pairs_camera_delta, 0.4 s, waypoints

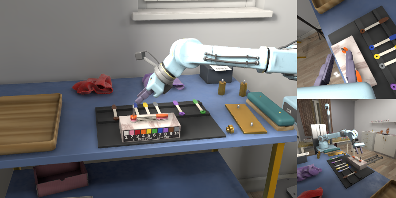R -22 -10 1024, -69 63 36, 11 -39 91, 29. Camera 547, 1 -91 -41

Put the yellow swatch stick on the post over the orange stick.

position x=+4 y=-21 z=+51 rotation rx=+1.1 ry=-25.6 rz=-12.1
